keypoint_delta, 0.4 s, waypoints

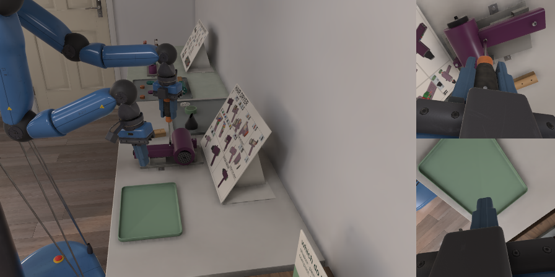R -190 615 954, 18 98 -1, 92 -17 -35, 0. L -141 596 1241, -1 100 -1, -93 0 37, 30. Base. Camera 802, 0 49 87, 100 -1 0

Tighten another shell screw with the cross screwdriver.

R500500500 L500502499540501504457501503 B500500500
